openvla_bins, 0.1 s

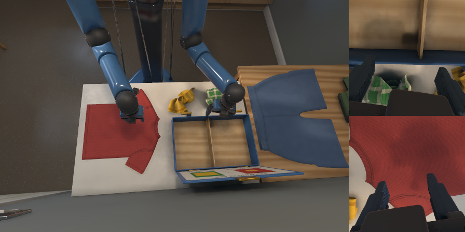R -189 15 855, -7 31 95, -100 1 -8, 60. L 217 -7 887, -7 36 93, -99 -11 -3, 94. Base. Camera 947, 7 -31 -95

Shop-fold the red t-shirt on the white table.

123 126 127 129 125 120 163 127 127 126 126 128 128 255 128 128 128
